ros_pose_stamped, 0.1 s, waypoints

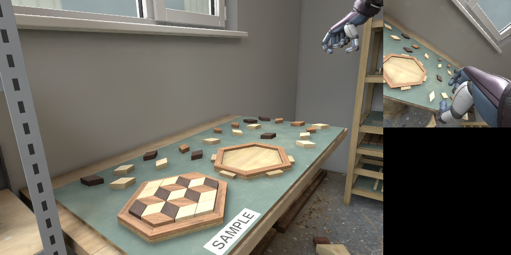R 354 41 348, 0 1 -100, 99 -14 0, 23, tips 13 14 90, 14 64 91, 5 37 62, -9 34 55, -18 33 50. Base. Camera 46 862 359, 75 -61 -26, -65 -76 -5
pose: {position: {x: 0.3540, y: 0.0410, z: 0.3482}, orientation: {x: -0.756, y: -0.654, z: -0.003, w: 0.002}}
gripper: {position: 0.0233}
thumb: {thumb_x: 0.0130, thumb_y: 0.0143, thumb_z: 0.0904}
index: {index_x: 0.0136, index_y: 0.0637, index_z: 0.0905}
middle: {middle_x: 0.0050, middle_y: 0.0366, middle_z: 0.0620}
ring: {ring_x: -0.0086, ring_y: 0.0339, ring_z: 0.0553}
little: {little_x: -0.0181, little_y: 0.0326, little_z: 0.0497}
base: {forward: 0.0000, left: 0.0000, turn_left: 0.000}

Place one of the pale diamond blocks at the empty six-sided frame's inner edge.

pose: {position: {x: 0.3962, y: -0.0398, z: 0.3417}, orientation: {x: -0.780, y: -0.625, z: 0.002, w: -0.001}}
gripper: {position: 0.0264}
thumb: {thumb_x: 0.0132, thumb_y: 0.0120, thumb_z: 0.0907}
index: {index_x: 0.0131, index_y: 0.0658, index_z: 0.0914}
middle: {middle_x: 0.0050, middle_y: 0.0365, middle_z: 0.0629}
ring: {ring_x: -0.0087, ring_y: 0.0334, ring_z: 0.0560}
little: {little_x: -0.0181, little_y: 0.0327, little_z: 0.0507}
